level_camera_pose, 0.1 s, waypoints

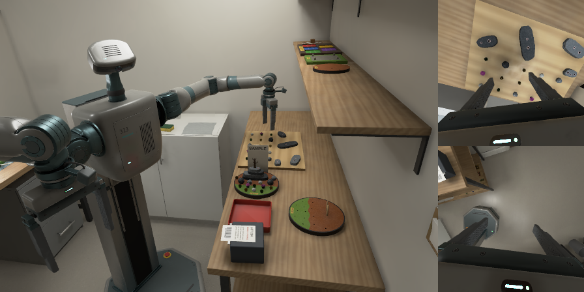R -332 457 481, 0 100 0, -55 0 -83, 128. L 248 647 1562, 0 100 0, 24 0 -97, 99. Base. Camera 780, -3 44 90, 100 6 0
R417614370500600500445500417128 L562662641500600500524500403099 B500500500

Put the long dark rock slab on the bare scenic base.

L571668636500600500524500403081
